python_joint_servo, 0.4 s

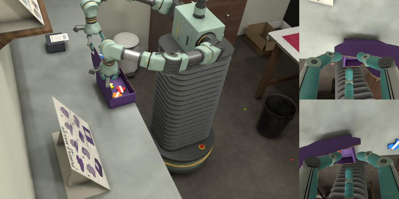R joints 111 26 -103 70 -97 106 -38, 588 -147 1110, -2 16 -99, -68 -72 -11, 38, tips 0 -27 147, 23 13 147, -23 13 147. L joints 108 24 -99 62 -99 108 -50, 610 141 1109, -2 -21 -98, 60 -79 16, 38, tips 0 27 147, 23 -13 146, -23 -14 147. Torso joints 380. Base. Camera 994 1342 2269, -32 -62 -72, -91 41 6
right.servo_j([1.939, 0.455, -1.797, 1.221, -1.700, 1.850, -0.671])
right.gripper.move(0.038)
right.move_thumb(0.000, -0.027, 0.147)
right.move_index(0.023, 0.013, 0.147)
right.move_middle(-0.023, 0.013, 0.147)
left.servo_j([1.885, 0.412, -1.736, 1.074, -1.727, 1.889, -0.881])
left.gripper.move(0.038)
left.move_thumb(0.000, 0.027, 0.147)
left.move_index(0.023, -0.013, 0.146)
left.move_middle(-0.023, -0.014, 0.147)
torso.move(0.380)
base.move(0.000, 0.000, 0.000)

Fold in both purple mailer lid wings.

right.servo_j([1.910, 0.401, -1.791, 1.071, -1.667, 1.851, -0.876])
right.move_index(0.024, 0.013, 0.147)
right.move_middle(-0.023, 0.014, 0.147)
left.servo_j([1.887, 0.416, -1.735, 1.082, -1.727, 1.888, -0.874])
left.move_thumb(0.000, 0.027, 0.146)
left.move_index(0.024, -0.014, 0.146)
left.move_middle(-0.023, -0.014, 0.146)
